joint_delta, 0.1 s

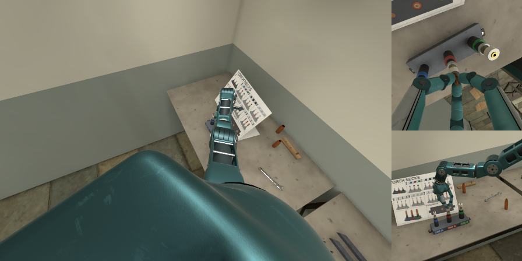R joints -38 48 44 -9 -69 -159, 517 334 156, -24 -8 -97, -92 -30 26, 6, tips 0 -12 152, 10 6 153, -9 5 153. Torso joints 837. Base. Camera 74 53 867, 34 40 -85, 76 -65 0

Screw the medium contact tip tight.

R500502495411443762494t500510496i490494494m509495494 B500500500
